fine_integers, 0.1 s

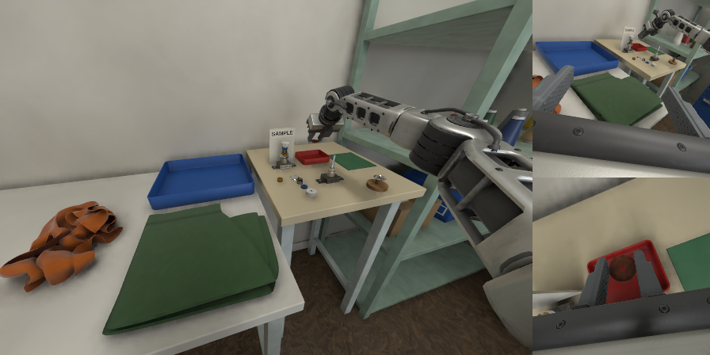R 695 -461 93, 65 -17 -74, -25 -97 0, 31. L 290 257 183, 64 -76 -7, -76 -65 2, 110. Base. Camera 125 -33 299, 81 -32 -49, -36 -93 0
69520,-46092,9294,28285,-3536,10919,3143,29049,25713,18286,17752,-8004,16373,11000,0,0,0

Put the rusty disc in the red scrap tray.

69531,-46083,7000,28301,-3534,10925,15,29039,25709,18294,17749,-8006,16377,11000,-4,1,3
